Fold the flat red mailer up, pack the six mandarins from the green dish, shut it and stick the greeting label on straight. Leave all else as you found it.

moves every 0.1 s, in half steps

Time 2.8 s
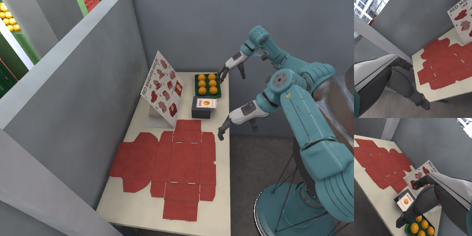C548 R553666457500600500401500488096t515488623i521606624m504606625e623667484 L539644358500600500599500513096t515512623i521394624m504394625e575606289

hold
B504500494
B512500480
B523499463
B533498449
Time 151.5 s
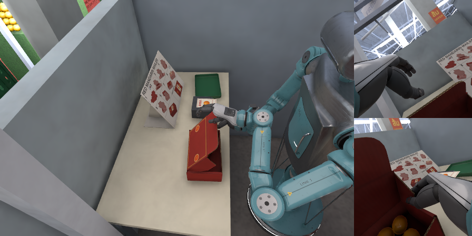C548 R521710419410535475468486594000t517541624i521555625m506552625e620712459 L516664396432566532566574489050t515486625i521421625m504421625e555672308

Rt498530484 L522530523507500529500e518540511
L519538507502502516500e520530497
L522540497501502506500e519526491
L525538494501500504500e517524491
L523540494
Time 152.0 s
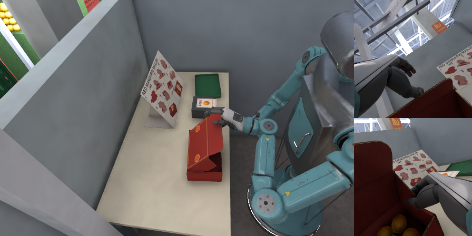C548 R521711419410535475468486594000t516540624i521554625m506552625e620712459 L522671399423553535554584491047t516483625i521421625m504421625e559680309

R500500498 L521544495498500498500t499504499
L517544493496500488500
L513544490497500478500t499506500
L503544491495498466500t498507500e501500496
Rt501532484m499492495 L493546495491500457500t498510500
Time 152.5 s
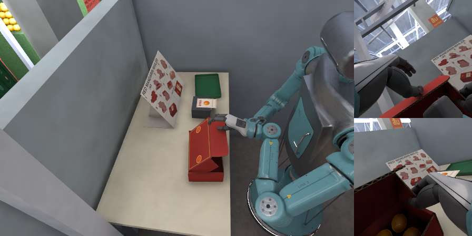C548 R521711419410536474468486594000t515539624i521553625m506551624e620712459 L527681397429561534562578490043t517479624i521421625m504421625e562684308

L493534497493500467500t497512501
L497520496496500484500t497516501
Rm500494497 L499510496497500494500t496516501
Lt497514500
L498506498t497511500
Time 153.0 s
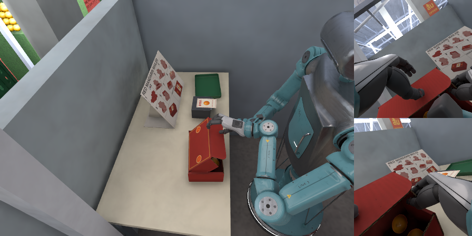C548 R521711419410535474468486594000t515539624i521553625m504550624e620712459 L527686397441574532575565488051t515487624i521421625m504421625e562683308

hold
Lt498505500
hold
L494510499499496492500t499502500
L486524500496488472500t499501501
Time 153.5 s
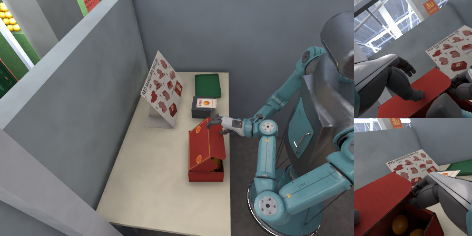C548 R521711419410535474468486594000t515539624i521553625m503550624e620712459 L526687397443576531577563489055t514491624i521421625m504421625e561683309

L478538499493482455500t499500501
L470542501494484450500t500500501
L466540501495488456500t500499500e489492522
L462536500496494464500t500497500
L464530500500498472500t501497500i500504500m500503500
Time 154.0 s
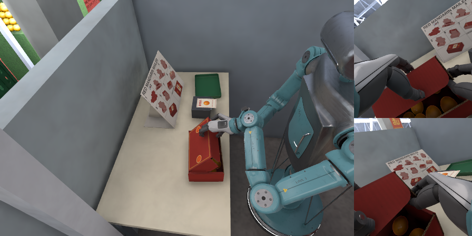C548 R521711419410535474468486594000t515539624i521553625m503550624e620712459 L520696397471593522595530496055t514490625i521421625m504420625e559682316

L478518499500500484500t501497500
Rt502532484m501495498 Lt501496500
hold
Lt500494499i500503499m500503499
Rt501522491i499483492m501497498
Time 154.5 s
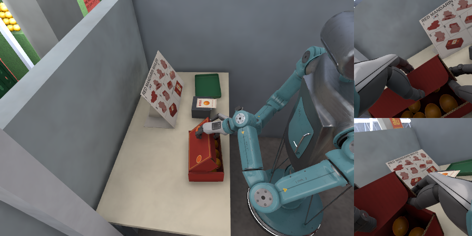C548 R521711419410535474468486594000t515539624i521553625m504551624e620712459 L517699397481596521598520497053t515490625i521423625m504421625e558682317

Rt500505498i500496498m500499499
Rt500499500i501501500m500501500 Lm500503500
Rt500499500i503502500
Rt500499500i501502500m500502500
Rt500498500i501502500m499503500
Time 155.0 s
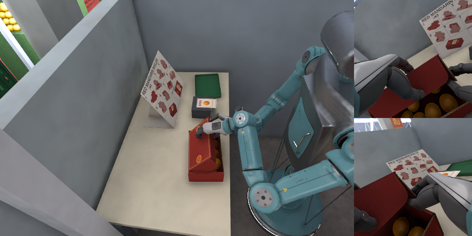C548 R521711419410536474467486593002t515537624i521556625m504552624e620712460 L517699397481596521598520497052t515489624i522424625m504422625e559682317

Rt500493500i501507500m499509500
Rt500488500i500513500m500514501
Rt500489500m501514501
hold
hold
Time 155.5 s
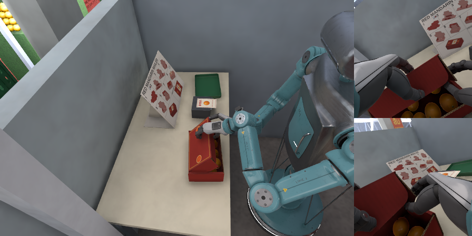C548 R521711419410536474467486593029t514525624i521569625m504568625e620712460 L517699397481596521598520497052t515489624i522424625m504422625e559682317

Rt501499500 Li500502500
Lt499496500
hold
R504500501
R516500502
R529500504
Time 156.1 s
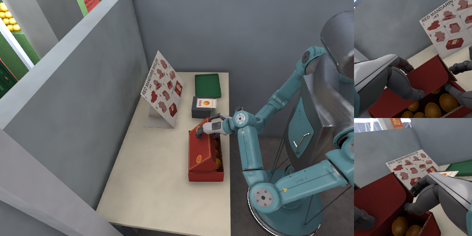C548 R523711419410536474467486593031t515524624i521570625m504570625e622712460 L517699397481596521598520497052t514490624i522424625m504422625e559682317

R533500505
R534498513e524500523 L504506499501500504500
R532494538e527496542 L514518500501502518500
R532494562504498501500e534488566 L522530499501502530500
R534494576519490505500e541472593 L524536498501500534500
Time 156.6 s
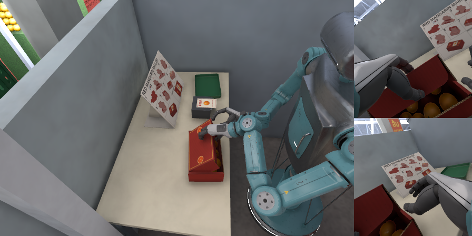C548 R533710429411536473466483592031t515524624i521570625m504570625e629712470 L520702397466592522594535496052t514490624i522424625m504422625e561685315

R535494584534484509500e546454612 L524538500501500534500
R538494587544480511500e547436620 L522538499501502532500
R540496587550476512500e547418618 L518538499503502532500t499497500m500502500
R541496585553476514500e543404611 L514538500503500530500
R536496575545478513500 L512532500502500526500t499496500
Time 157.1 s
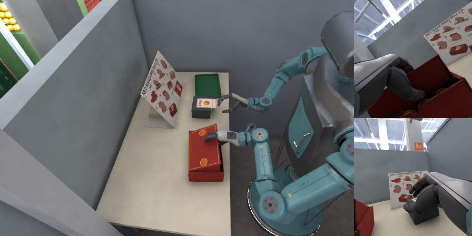C548 R543708450412538471454446571031t515524624i521570625m504570625e642693501 L523710397443579523581559497052t514490624i522424625m504422625e568692312

R519498542525488506500 L506520501500502514500
R504500514 L502508500t500495500
R498500500500500500500 Lt500494500
hold
Li500503500m500503499
R500502502502500500500 L502500500499500494500
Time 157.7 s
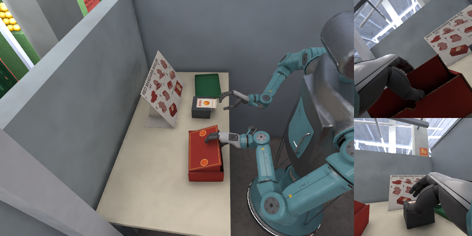C548 R545708456413539471452438561031t515524624i521570625m504570625e644686507 L524712397438575523577564497052t514490624i522423625m504421625e570694311

R503502506506498501500 L508494499499500478500
R507504509510496502500 L514488500498500464500
R507504509511494504500 L518484499500500458500e483484507
R507504509511494504500 L518486499498500458500t500497500m500506500e479482509
R507504509512494502500 L512490500498500458500t502497500i499503500
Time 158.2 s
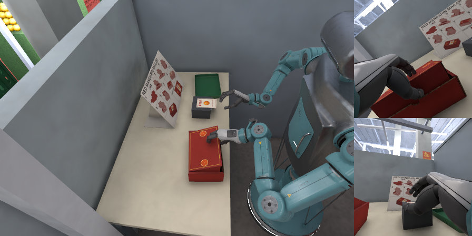C548 R546709458413539470451432555031t515524624i521570625m504570625e645682509 L528710396460589523591542497048t514486624i522425625m504420625e567691313

R508504511512494502500 L510496500497500456500t501500500i500495500m500500501
R508504511512494502500 L510498500497502456500m500499500
R507504507509496503500 L506500499499502468500
L502502500m500502499
R500500500 Lm500503499
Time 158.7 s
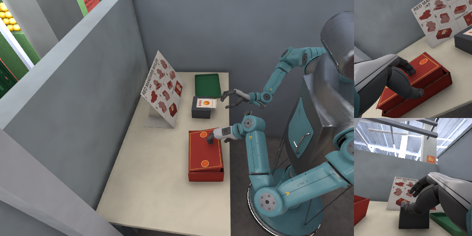C548 R548710460413540470450426546031t515524624i521570625m504570625e646679511 L531709396492597521599509495051t515486624i521421625m504418626e564689316

Lm500504499
R500500500 L500500500
Lm500504500
Lm500504500
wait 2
R505502505506498501500 L500508500499500478500
R507502509512494502500 L500516500498500458500
R508504511512494502500 L500520500500500458500
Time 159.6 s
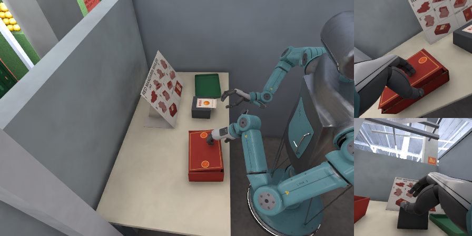C548 R549710461413540470450424542031t515524624i521570625m504570625e646678512 L532710396507598520600494495050t515486624i521421625m504421625e563688318

R507504509513494504500 L500520500499500466500m499502500
R509504509513494504500 L498520500498500474500
R508504511510494502500 L496518501499500482500
R508504511510494502500 L498512500m500500501
R507504509512494502500 L500502500m500499501
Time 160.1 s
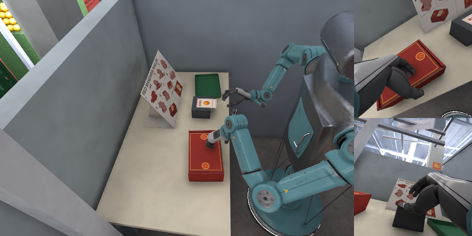C548 R552711464414541470451418530031t515524624i521570625m504570625e647674514 L532714396527594520596473495048t515486624i521421625m504424624e563688320

R507504509513494504500 L496478501501500506500m500498501
R507504509511494504500 L489452494502500512500m500497501
R507502509510496502500 L475446459502498512500
R507502509512496502500 L463460421504498510500e497478428
R507504509512494502500 L456468398505500507500
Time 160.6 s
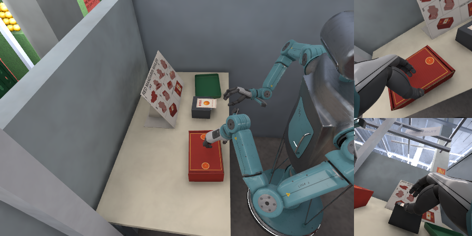C548 R554712466414542471452414518031t515524624i521570625m504570625e647670515 L527705388520596521598481496050t515486624i521421625m504421626e561685313

R507504509510494502500 L453470392505500507500
R507504509511494504500 L453472390505498505500
R507504509511494504500 L458474397505498505500
R505502505 L474482435
R502500502504500499500 L491494479
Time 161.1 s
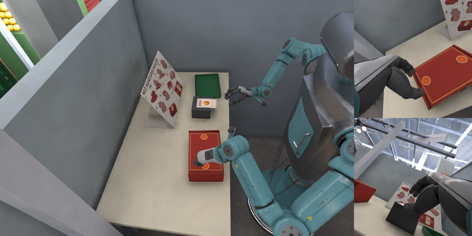C548 R556713468414542470454412508031t515524624i521570625m504570625e647668516 L516698363515596526599486496050t515486624i521421625m504421626e567679291

hold
R500500502500500500500
R500500500
hold
R494504501t500502500i500499500m500498500 L500500500
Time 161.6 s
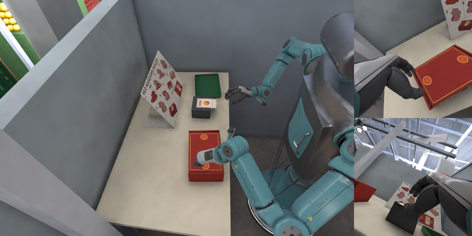C548 R556713468415543470453412507031t515524624i521570625m504570625e647667517 L515698362515596525599486496050t515486624i521421625m504421626e567679291

R472518504t500503500m500499500
R451534508t501511498i500495499m500497499
R443534509t500501500i500501500m501500500
R447522508t500506499i500497500m500497500
R455512507t499496501i500501501m500500501
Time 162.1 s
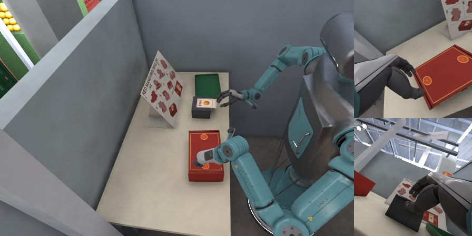C548 R544720470415542470454412507023t516530624i521568625m505567625e643677513 L515698362515596525599486496050t515486624i521421625m504421626e567679291

R460504506t500502500i500499500m500499500
R460502506t500496501i500501500m500501500
R464502505
R478502503
hold
